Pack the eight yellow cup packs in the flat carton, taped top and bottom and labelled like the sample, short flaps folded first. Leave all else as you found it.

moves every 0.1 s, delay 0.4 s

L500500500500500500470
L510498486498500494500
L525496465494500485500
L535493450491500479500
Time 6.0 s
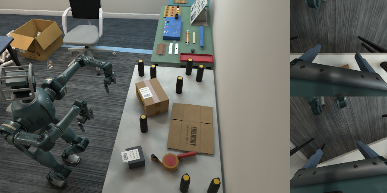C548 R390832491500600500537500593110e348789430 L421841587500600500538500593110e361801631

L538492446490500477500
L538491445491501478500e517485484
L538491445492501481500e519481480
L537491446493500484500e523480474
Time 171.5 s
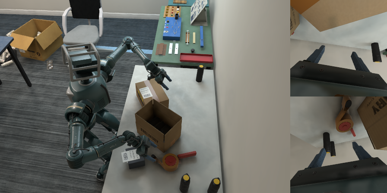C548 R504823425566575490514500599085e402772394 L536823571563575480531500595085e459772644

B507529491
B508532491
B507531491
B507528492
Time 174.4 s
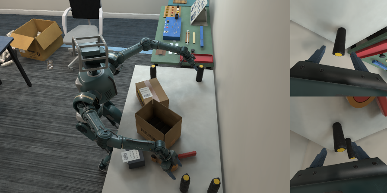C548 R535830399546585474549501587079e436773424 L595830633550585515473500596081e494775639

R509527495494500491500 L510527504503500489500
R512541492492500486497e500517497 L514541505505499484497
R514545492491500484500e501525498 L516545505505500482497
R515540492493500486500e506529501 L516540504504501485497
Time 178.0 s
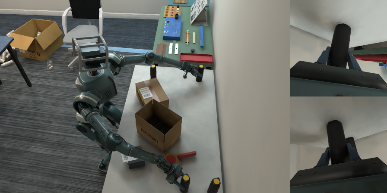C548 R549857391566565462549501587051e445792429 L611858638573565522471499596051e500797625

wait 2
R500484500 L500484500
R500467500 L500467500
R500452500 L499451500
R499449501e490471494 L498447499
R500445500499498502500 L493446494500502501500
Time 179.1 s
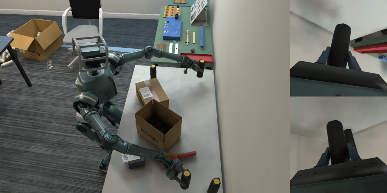C548 R548840391566565462549501587051e441783426 L611840638573565522471499596051e499786632

R497440509494487515500e514473517 L452475460500514504500
R494452524494485517500e511471518 L452476459500515504500
R489468541494483518500 L452476459500515504500
R485485555495481518500 L452475458500515504500
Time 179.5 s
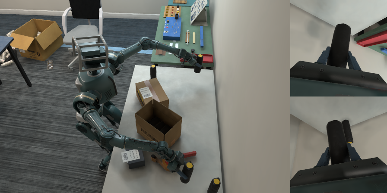C548 R548816391563570465542508590051e440773427 L601822629572567515481498598051e490773645

R484497561497481517500 L452475458500515504500
R483503564498481517500 L452475458500515503500
R483504565498481516500e501488507 L452475459499515503500e490491506
R483504565498481515500e504487509 L451475459499515503500
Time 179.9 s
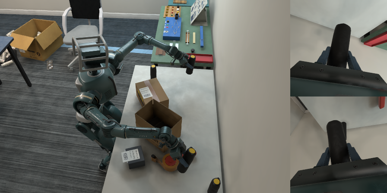C548 R545796401552580471519522596051e444762432 L581811613570571501501498600051e480769655

R483503565499481515500e507489512 L454476462499514503500
R483503566500481514500e510492513 L471485475500509502500
R483503566501481514500e512494515 L489495489
R483503565502481513500e514494517
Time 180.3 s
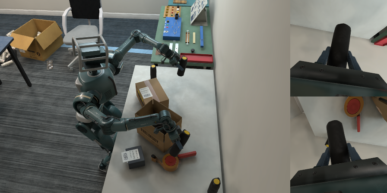C548 R538795426538590480486527595051e443757434 L561801596566574486522498597051e475767659

R483502565503480513500e515495519
R483501564503480513500e517496522
R484501560502482512500
R490501538501489507500
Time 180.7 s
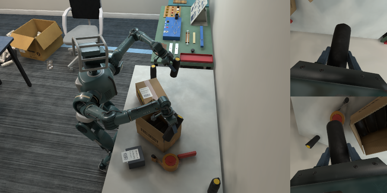C548 R532796450526596486460523588051e446753439 L549794586562575478535499594051e473764660

R496501515501496503500
hold
hold
hold
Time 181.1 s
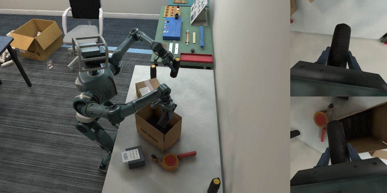C548 R524797480508600495431509572051e453751448 L549794585562575478535499594051e474764659

hold
R500520499499500500500 L500500500
R500540499499500501500
R499552499498500502500e505518494
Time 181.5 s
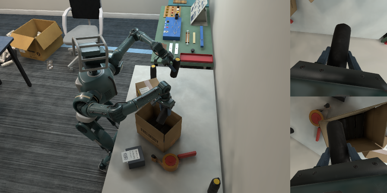C548 R523797484505600496428507569051e454751450 L549794585562575478535499594051e474764659

R499551498498500502500e506516497
R499550499498500502500
R499550499497501503500
R500549500495501505500
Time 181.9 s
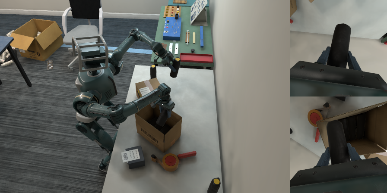C548 R523805483505600495428507569051e455755448 L549794585562575478535499594051e474764660

R500547500493501506500e516519515
R500545500493500506500e516519517
R500543500495500505500e514521515
R500539500497500503500e510521510
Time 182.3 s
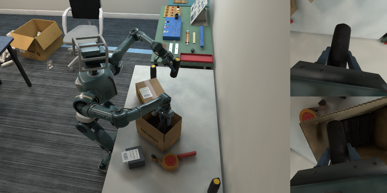C548 R522826483501600491428507569051e458762448 L549794585562575478535499594051e474764660

R500535501e506517506
R500529501
R501523500500500500509
R500514500
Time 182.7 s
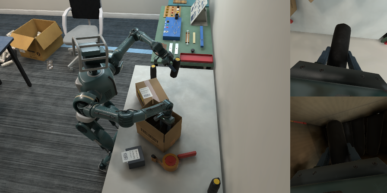C548 R522845483493598482428507569051e464771454 L549794585562575478535499594051e474764660

R500506500
hold
R500496500
R501482503
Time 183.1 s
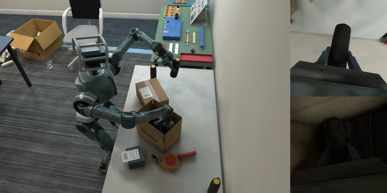C548 R522857483492598481428507569053e467778456 L549794585562575478535499594051e474764660

R502465505
R502453503
R500449499501500499509e493472496
R499448497502500498500e489472492
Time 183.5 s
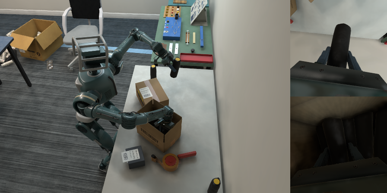C548 R522859483492598481428507569061e467779456 L549794585562575478535499594051e474764660

R498447497504500497500e486473489
R499447498506499495500e484475487
R500446499507499493500
R500446501507499493500
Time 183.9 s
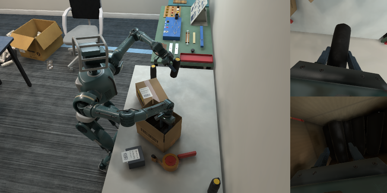C548 R523841484493598482428507569066e465770455 L549794585562575478535499594051e474764660

R501450501507500494500
R501469500504500496500
R500488499
hold
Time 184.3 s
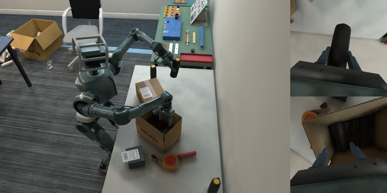C548 R523819483500599489428507569070e458759450 L549794585562575478535499594051e474764660

hold
R493496481501507495515e483495483 L487501478498493506500
R487491463502514490500e464494465 L474503456496486513500
R485488454504523483500e454496458 L466502442495483516500
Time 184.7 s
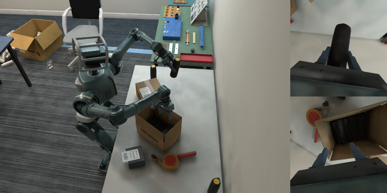C548 R523805483506600495428507569070e455755447 L549794585562575478535499594051e474764660

R488490459505529478500e452500461 L466502443495482517500
R490490465507532476500e451504465 L467504446495481517500
R490489466509532476500 L466504446496480517500
R490489464512531475500 L466503445497478517500
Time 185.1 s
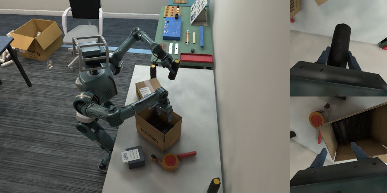C548 R520803476512599496435511576082e448753441 L544795577557580481526504597051e478759654

R489488463513529475500 L466503445498477518500
R486487459511523480500 L466502445499476517500e508486437
R485487457509517486500 L466502445500476516500e504489436
R489492471505509492500 L466502446501476515500e500494435
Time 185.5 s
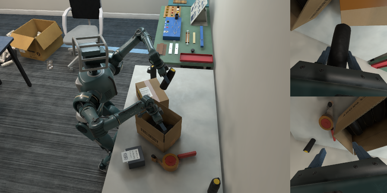C548 R516799460542591493479517596085e428755426 L530796554541590489496513599051e488748632

R496497489 L466502446502476515500e497501435
L467502446503476515500e492505435
L468501449503477513500
L479501467502485508500
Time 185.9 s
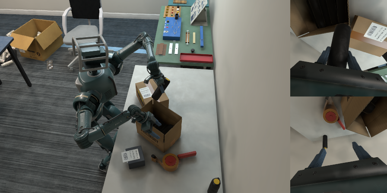C548 R510794444564576488516502599085e409764417 L516797531521598499460509591051e492742606

L492500487
hold
hold
L500520500499501501500
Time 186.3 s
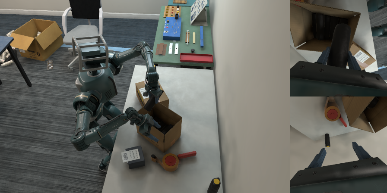C548 R509793441565575488518501598085e406765416 L503797509499600507431494572051e489743579

L500540500
L501552500498500502500
L500550500
L499549500497499502500
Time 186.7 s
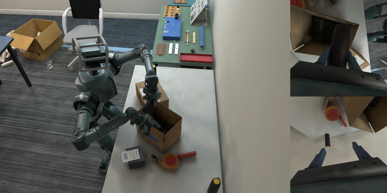C548 R509793441565575488518501598085e406765416 L500797506496600507428492569051e489744575

L500549500497500503500e511522502
L500549499495500505500e511524504
L500548499493499506500
L500545500493499506500
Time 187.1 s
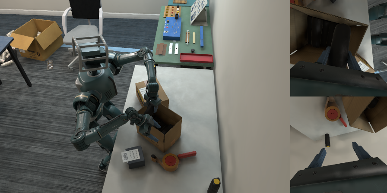C548 R509793441565575488518501598085e406765416 L500816505494600505428492569051e494752577

L500542501494500506500
L500539501
L501535501
L500529500
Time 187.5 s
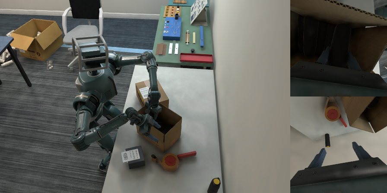C548 R509793441565575488518501598085e406765416 L500836505487599498428492569051e499762578

L500523500500499500510
L500513500
hold
L500500500
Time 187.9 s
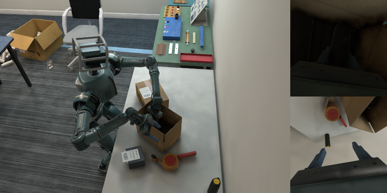C548 R509793441565575488518501598085e406765416 L500851506482598493428492569051e502773580

L501497500
L504482501
L505465502
L503454501e497472507
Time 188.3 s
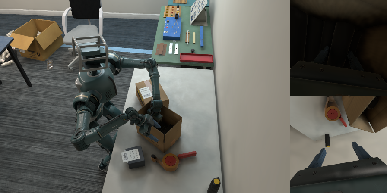C548 R509793441565575488518501598085e406765416 L500859506482598493428492569061e502777579

L499451500501501499509
L496448499502501498500
L496447499504500496500
L498447499506500495500
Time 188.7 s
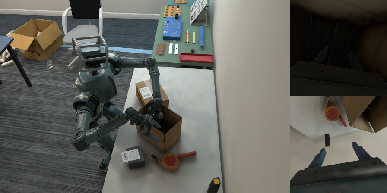C548 R509793441565575488518501598085e406765416 L501852506482598493428492569061e502773580

L500447499507501494500
L500447500508501493500
L500450500507501493500
L500469500
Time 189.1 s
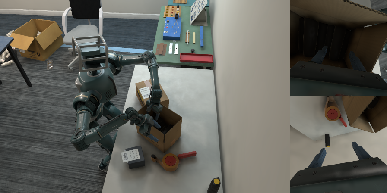C548 R509793441565575488518501598085e406765416 L500831506485599496428492569070e499761581

L500489500502500499500e494492496
hold
hold
L500500500
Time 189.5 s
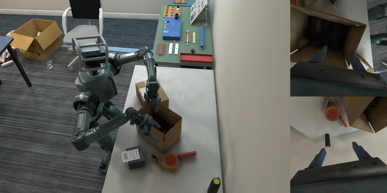C548 R509793441565575488518501598085e406765416 L501809506495600506428492569070e492749577

hold
B499499502
B498495507
B496491514
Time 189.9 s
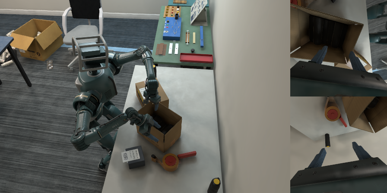C548 R509793441565575488518501598085e406765416 L501806506496600508428492569070e491747576

B494486522
B492481529
B490476536
B488473542
B487469548
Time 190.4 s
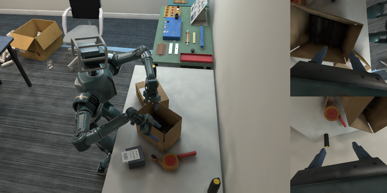C548 R511793442565575489515501599085e408765414 L500806506496600508426492567070e489747576

B486466552
B485464556
B484462559
B484460561
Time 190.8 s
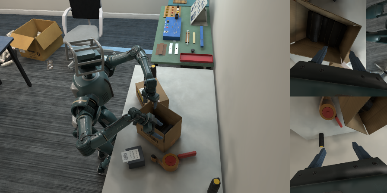C548 R514793445566575495506501600085e415765408 L498806508495600507420492560070e480747577

B484460562
B484460561
B484461561
B485462558
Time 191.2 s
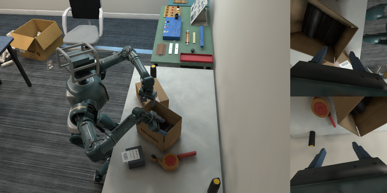C548 R520793453566575507488501599085e428765399 L493806512494600506411492544070e465747576

B485464556
B486466552
B487470547
R500500500 B489474541
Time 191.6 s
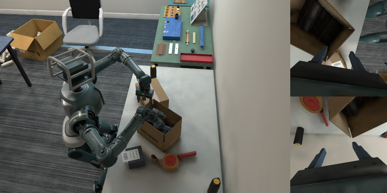C548 R525793461564575519471501596085e443765392 L487806514493600505404492528070e449747572

B490478535
B492482529
B494486521
B496491513
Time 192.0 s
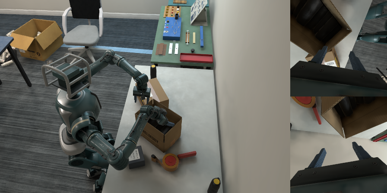C548 R528793468560575528457501590085e458765388 L483806515492600504401492514070e435747567

B498496506
hold
hold
hold
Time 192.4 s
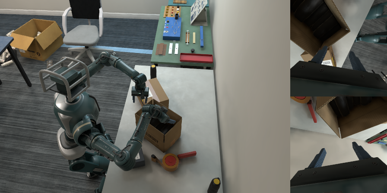C548 R529793472558575533450501587085e466765386 L480806516492600503401492506070e428747563

hold
R511509480500505502497 L503505526502506497510
R523518460500511504500 L507511553504513494500
R529523449499513504500 L509514567504515493500
